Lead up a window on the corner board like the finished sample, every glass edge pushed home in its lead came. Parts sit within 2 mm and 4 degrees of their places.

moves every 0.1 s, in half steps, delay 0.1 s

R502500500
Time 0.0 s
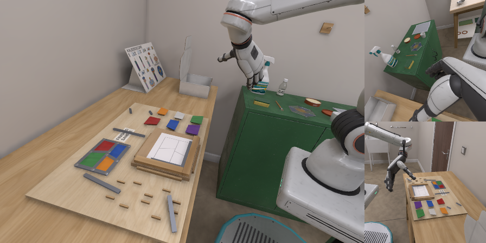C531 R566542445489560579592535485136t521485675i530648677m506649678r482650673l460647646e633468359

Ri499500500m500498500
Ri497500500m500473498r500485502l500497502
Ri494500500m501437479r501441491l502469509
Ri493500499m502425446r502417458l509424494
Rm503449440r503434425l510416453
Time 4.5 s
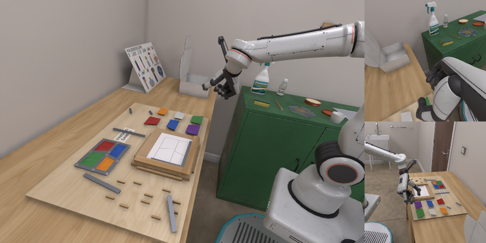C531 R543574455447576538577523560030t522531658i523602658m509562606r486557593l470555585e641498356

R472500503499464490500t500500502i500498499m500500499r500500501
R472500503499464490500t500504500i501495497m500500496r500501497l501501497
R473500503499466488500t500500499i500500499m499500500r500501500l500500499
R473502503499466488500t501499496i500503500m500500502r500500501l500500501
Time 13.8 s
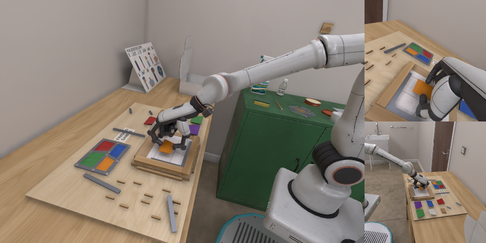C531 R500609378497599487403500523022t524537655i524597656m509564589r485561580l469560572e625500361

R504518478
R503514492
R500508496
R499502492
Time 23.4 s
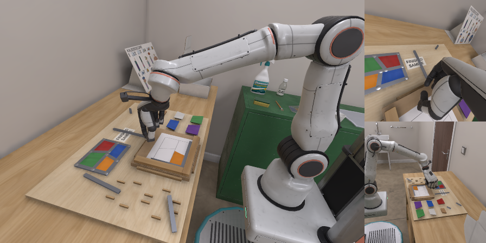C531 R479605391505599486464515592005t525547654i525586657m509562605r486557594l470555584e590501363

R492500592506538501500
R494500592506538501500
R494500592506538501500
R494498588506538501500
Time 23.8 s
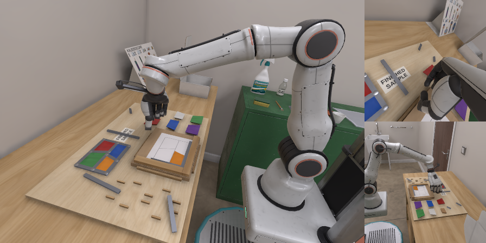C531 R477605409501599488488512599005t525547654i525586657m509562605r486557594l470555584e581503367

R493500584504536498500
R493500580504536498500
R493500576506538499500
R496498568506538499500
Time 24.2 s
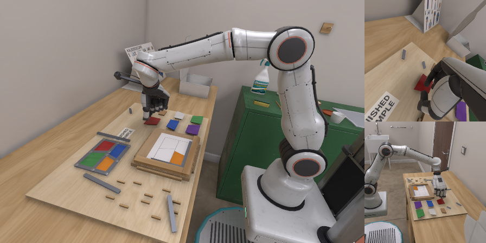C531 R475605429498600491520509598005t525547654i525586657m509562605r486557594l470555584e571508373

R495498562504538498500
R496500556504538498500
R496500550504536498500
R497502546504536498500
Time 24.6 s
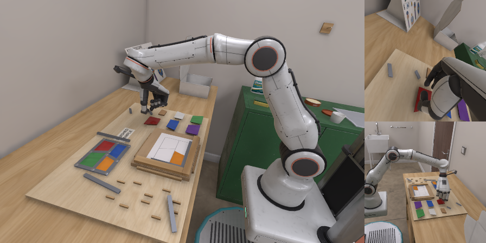C531 R473605442497600495547506588005t525547654i525586657m509562605r486557594l470555584e561516379

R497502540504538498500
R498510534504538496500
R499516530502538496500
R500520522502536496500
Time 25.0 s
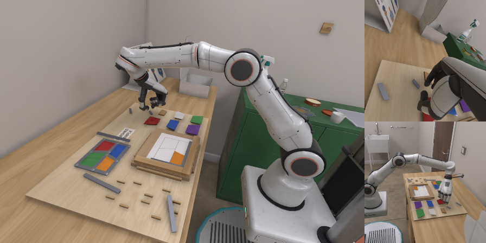C531 R472606450498600498568503573005t525547654i525586657m509562605r486557594l470555584e551526386

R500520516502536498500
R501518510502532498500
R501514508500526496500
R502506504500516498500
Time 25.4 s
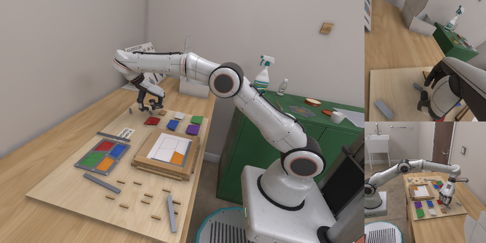C531 R472610454499600500585501553005t525547654i525586657m509562605r486557594l470555584e542539391

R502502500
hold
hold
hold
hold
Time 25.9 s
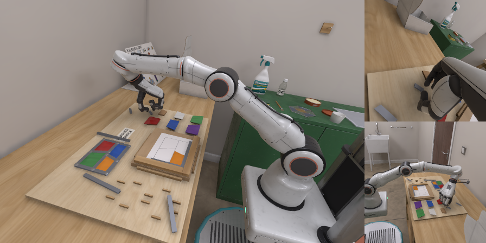C531 R472611455500600500588500547005t525547654i525586657m509562605r486557594l470555584e540544393

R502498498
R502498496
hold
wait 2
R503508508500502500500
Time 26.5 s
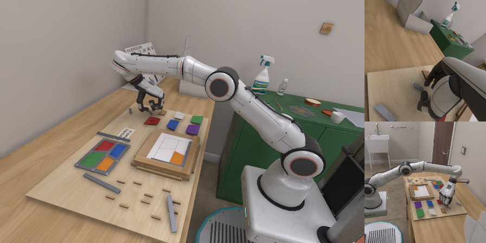C531 R472611454500600500588500547005t525547654i525586657m509562605r486557594l470555584e540543393

R504516519500504500500
R504522519
R503520512500502500500
R502514504
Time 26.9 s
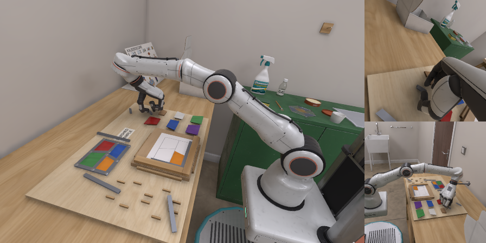C531 R472615457500600500589500545005t525547654i525586657m509562605r486557594l470555584e539546395

R502510502
R502504500
hold
hold
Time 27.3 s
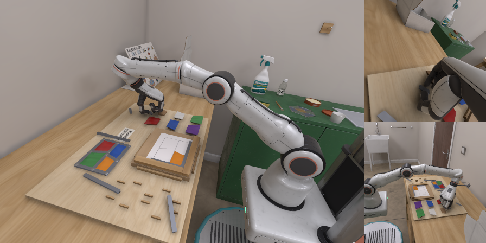C531 R472617458500600500589500545005t525547654i525585656m509562605r486557594l470555584e539547395

Rt500506500i500496501
hold
Ri501496501
Rt500503500i501496500
Rt500498500i499500500
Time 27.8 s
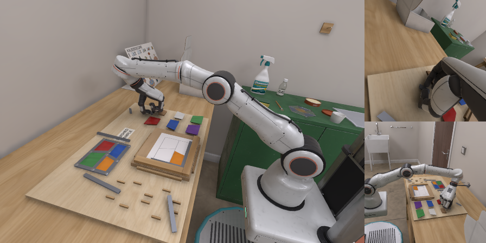C531 R472617458500600501589500545000t525552654i526582656m509561605r486557594l470555584e539547395

Rt500500499i500499499m500500498r500501498l501501499
Rt500502498i500498499m500500495r500500496l501501496
Rr500500496
R502496498i500498500m500500495r500500496l501501496
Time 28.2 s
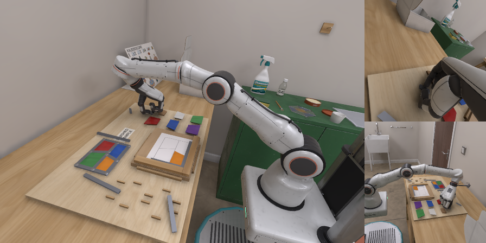C531 R472617458500600500589500545000t525552654i526581656m509562604r486557592l470556583e539547395

R502492498m500500496r500500496l501501497
R502486498m500500496r500501496l500501497
R502480498t500502500i500498499m500500496r500501496l500501497
R502476500m500500496r500501496l500501497
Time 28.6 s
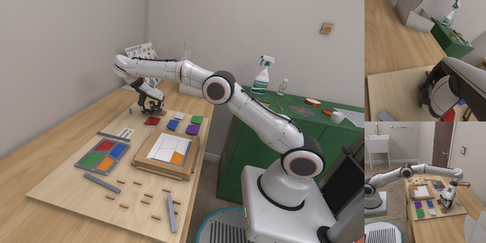C531 R472616458500600500589500545000t525554653i526579656m509562597r486557587l470557578e539547395

R502476500m500501497r499501497
R502482498t500502500i500498500m500501498r499502498l500501498
R502490498
Rm500501499r500502499
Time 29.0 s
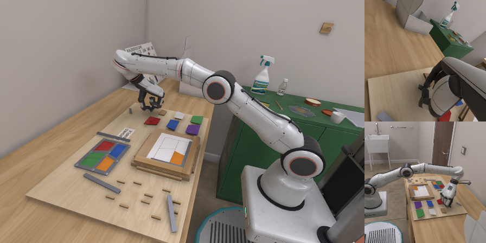C531 R472611458500600500589500545000t525555653i526579656m509563592r486559582l469558574e539547395

Rt500503499i500497499
hold
R505492492500498500500
R512484481500492502500
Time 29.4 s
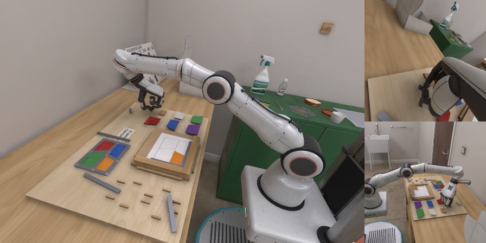C531 R472611458500600500589500545000t524555654i526578656m509563591r486560581l469559574e539547395

R523476460500488502500
R533474441500486502500
R539478424500486502500
R546484413500484500500
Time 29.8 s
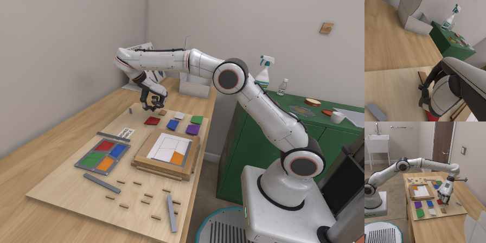C531 R476607450499600500585501552000t524555654i526578656m509563591r486560581l469559574e546532389

R551490403498482500500
R553494401498484500500
R555498402498484500500
R556500400498482500500
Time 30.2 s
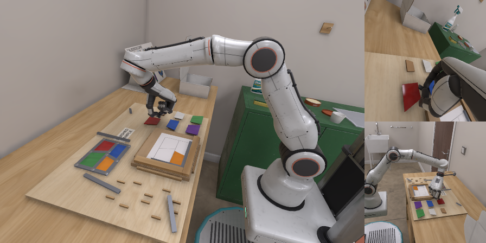C531 R486605431497600500578502562000t524556654i526578656m509563591r486560581l469559574e561515377

R556498400498482500500
R554498399498482500500
R553498403496484498500
R553500403496484498500
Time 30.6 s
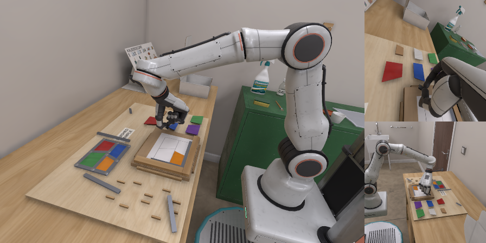C531 R498605409496600499569503573000t524556654i526578656m509563591r486560581l469559574e577505367

R553504403496482500500
R548510413496482500500
R541516426496484500500
R528520449496486500500
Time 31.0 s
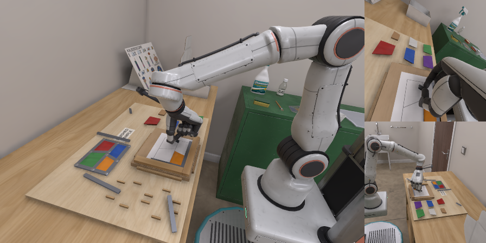C531 R507606391496600498560504580000t524556654i526578656m509563591r486560581l469559574e591500361

R518520470498486500500
R508516487
R502512496
hold
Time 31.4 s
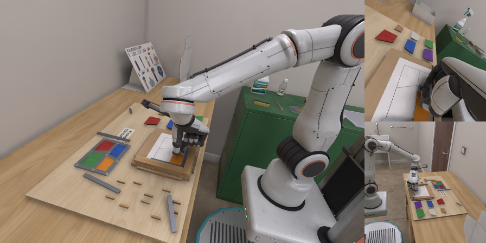C531 R513611380496600497551505586000t524556654i526578656m509563591r486560581l469559574e595499360

R500502502498500498500
hold
hold
hold
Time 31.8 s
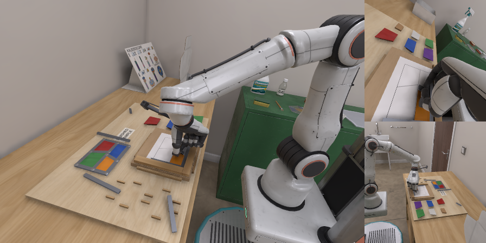C531 R513611380497600496551505586000t524555654i526578656m509563591r486560581l469559574e594500360

Rt500500499i500500499m500500503r500499502l501499502
Rt500496500i499505500m500501506r500498506l501497504
R502500500t500492501i499508501m500499507r500498510l501497508
Rr500498508l500499505
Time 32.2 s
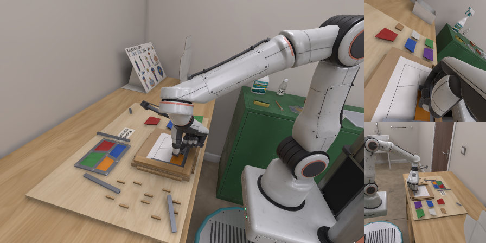C531 R513611380497600496551505586000t524553654i526581656m509564596r486558586l470557577e594500360

Rm500500503r500499506l500500502
Rm500500503l500500503
Rm500500503
R500500502498500502500t500499500m499500503
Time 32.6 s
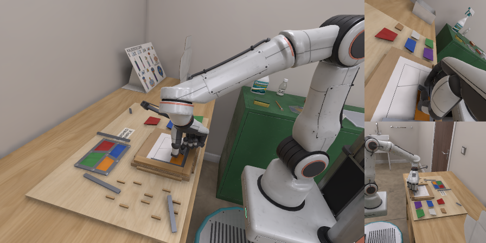C531 R513611380497600496551505586006t524547655i525586657m509563601r486557594l469556583e594500360

R500498502489500507500m499500503l501500501
R498496502481500512500
R498494504476502513500m500500502
R498496502477502511500m500500502
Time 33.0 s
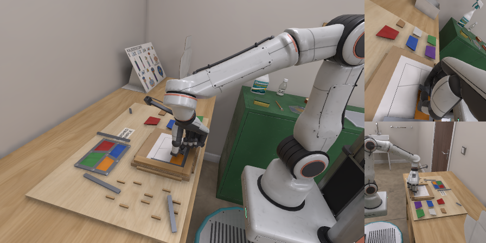C531 R512611380492599489551514585006t524547655i525586657m508562604r486557594l470556584e598499361

R498498496485500508500
R499500490t500501500m500500501
R501500488
R503500488
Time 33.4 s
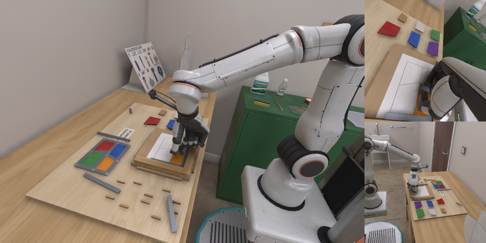C531 R511611378486597478550526583005t524547655i525586656m509562605r486557594l470556584e602498361

R505500491
R505500492
R505500492
R507502491i499500500
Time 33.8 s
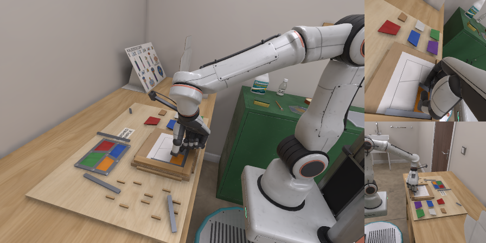C531 R512611376486597478549526583005t524548655i526586656m509562605r486557594l470556584e603498361

hold
R504500496i499500501
R506496499
R508490503
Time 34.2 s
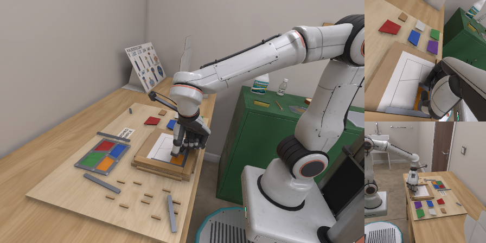C531 R512610376487597478549526583005t524548655i525586657m509562605r486557594l470556584e603498361

R507480507500502500500i499500500
R503474508
R501480506i500500499
hold
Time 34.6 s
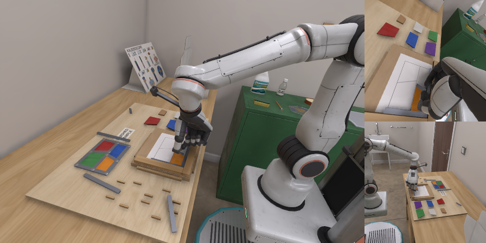C531 R513606377486597478550526583005t524548655i525586657m509562605r486557594l470556584e605498361

hold
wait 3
R500500502
hold
hold
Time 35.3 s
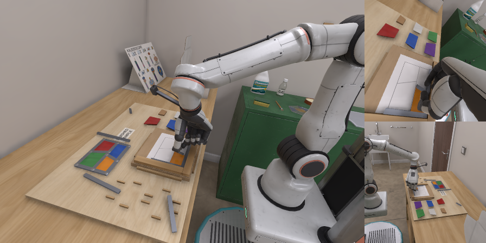C531 R513606377487597478550526583005t524548655i525586657m509562606r486557594l470556584e606498361

hold
R502496504502490500500t500494500i499505500
R499494508504478500500t500488501i499511500
R498494514504470500500t499486501i498514500
R496496520506466501500t499490501
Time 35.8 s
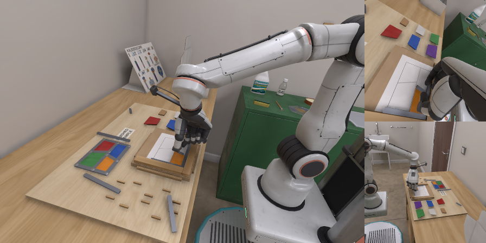C531 R513606378488597478543525587014t524542655i524592657m509562606r486557594l470556584e607498361

R497496528508464501500
R496498532506462501500t500498499
R496498540506464503500
R495498548508464503500t500500499
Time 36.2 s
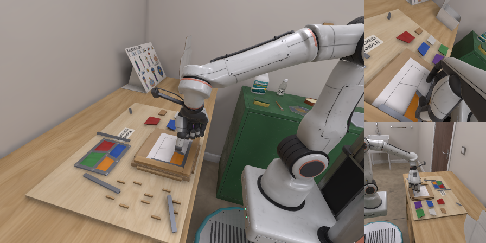C531 R512605383494598479518521596029t523532656i523602657m509562606r486557594l470556584e611498361

R494498554508464505500
R493498558506464505500
R495498560506466505500
R493498560508466505500
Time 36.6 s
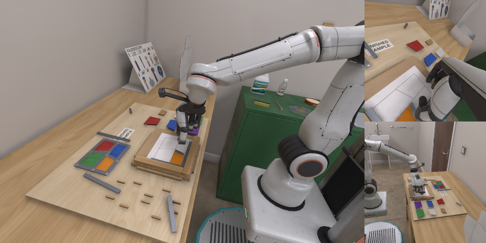C531 R511606393497598481494518598029t523532655i523602657m509562606r486557594l470556584e615498361

R493498560507464507500
R493498560507464507500
R495496560505466507500
R495498560505466507500
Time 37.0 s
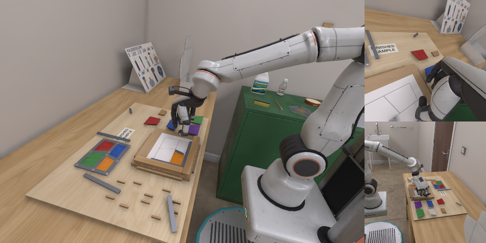C531 R509605405499599484467515593029t523532655i523602657m509562606r486557594l470556584e617498359

R495498560505466507500
R495498560505466507500
R496498554505466507500
R497498548503468506500
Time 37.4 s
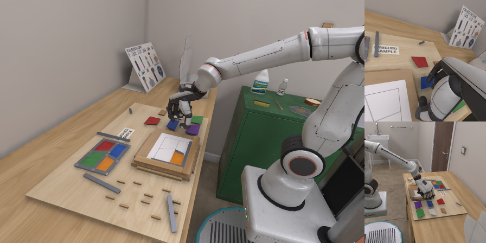C531 R508605420500599486440511579029t523532655i523602657m509562606r486557594l470556584e615498359

R497498544503470506500
R498500538503470506500
R500502534501470506500
R501506530501468506500
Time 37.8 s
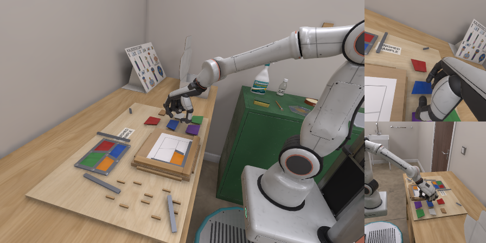C531 R507606429500599488422507562029t523532655i523602657m509562606r486557594l470556584e610498362

R499510526501466506500
R500514520501466506500
R500516516499466506500
R501514510499470506500
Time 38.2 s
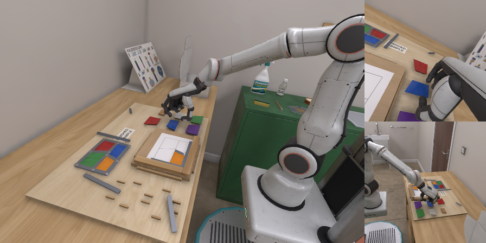C531 R506607434498599488410504543029t523532655i523602657m509562606r486557594l470556584e605498367

R499510506499478506500
R502504502500488504500
R502500502
hold
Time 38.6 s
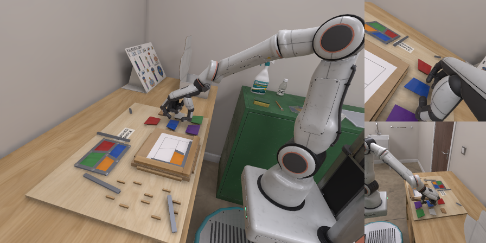C531 R506610436497599487403500524029t523532655i523602657m509562606r486557594l470556584e602499372

R500500498
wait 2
R502498496
R502500496
hold
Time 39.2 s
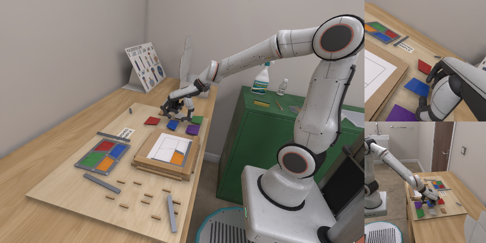C531 R506610436496599487403500524029t523532655i523602657m509562606r486557594l470556584e602499372

hold
hold
R491506491
R484516482
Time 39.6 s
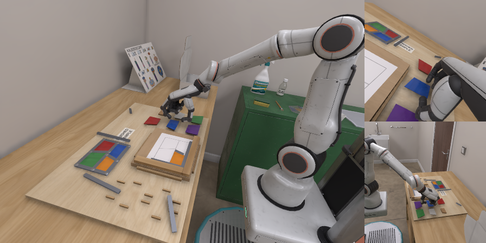C531 R506610435496599487403500524029t523532655i523602657m509562606r486557594l470556584e602499372

R484520482
R489518489500500500500
R496514496
R500510498
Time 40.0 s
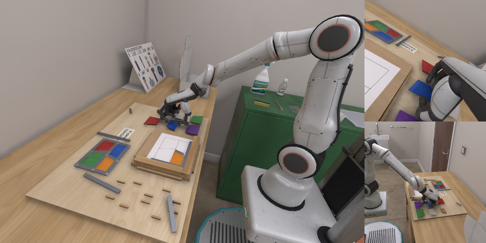C531 R503614432497599487403500524029t523532655i523602657m509562606r486557594l470556584e600499373

hold
hold
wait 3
R502498502
hold
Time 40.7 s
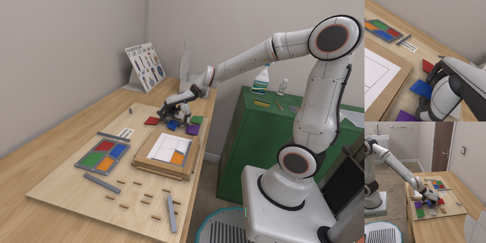C531 R502615432497599487403500524029t523532655i523602657m509562606r486557594l470556584e600500373

hold
hold
Rt501508500i501495500
hold
Ri501495500
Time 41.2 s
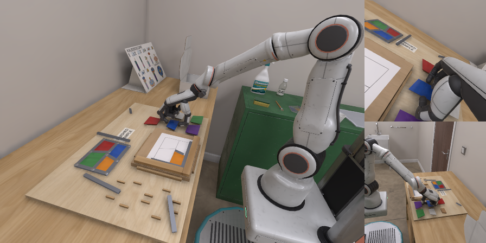C531 R502615432497599487403500524028t523532655i523601657m509562606r486557594l470556584e599500373

Rt500498500i500499500
Rt500501499i500497499m500500498r500500499l500500499
Ri500496498m500499495r500500496l500500497
R500496498t500504499l500500496
R500490498i501496499m500500495r500500496l501501496
